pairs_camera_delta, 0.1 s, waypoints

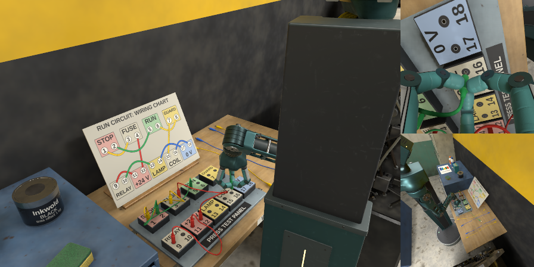R 113 182 1076, 4 87 48, -3 48 -87, 7, tips 0 -14 136, 7 4 133, -12 7 136. Base. Camera 757, -4 -87 -48

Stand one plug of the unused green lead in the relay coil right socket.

position x=+0 y=+3 z=+1 rotation rx=+0.0 ry=+0.0 rz=+0.0 grip=-7 thumb thumb_x=+0 thumb_y=+14 thumb_z=-10 index index_x=-12 index_y=-7 index_z=-10 middle middle_x=+17 middle_y=-10 middle_z=-15 | base forward=+0 left=+0 turn_left=-0.1
